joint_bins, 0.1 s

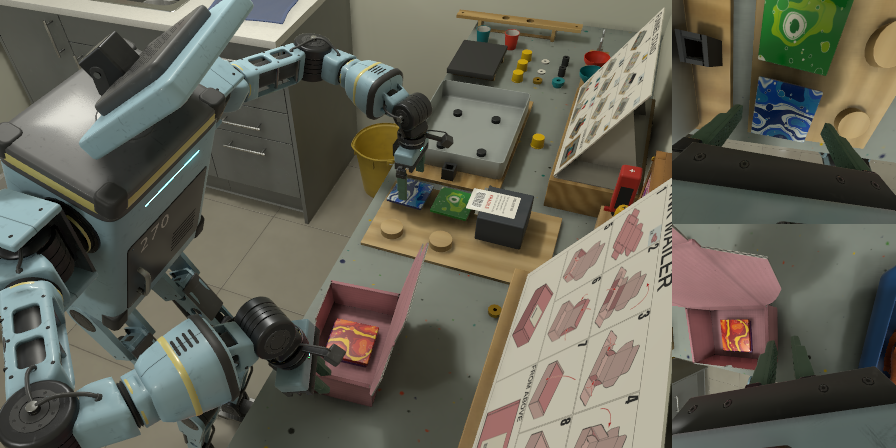R joints 113 47 -94 108 -95 67 -136, 522 -169 172, 24 26 -94, 33 -93 -17, 20. L joints 79 75 -67 96 -99 81 -162, 451 485 74, 1 -1 -100, -3 -100 1, 110. Torso joints 446. Base. Camera 836 -634 1085, -35 63 -70, 91 42 -7

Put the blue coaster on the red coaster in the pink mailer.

128 128 128 128 128 128 128 47 125 128 127 127 127 125 126 255 128 128 128 128
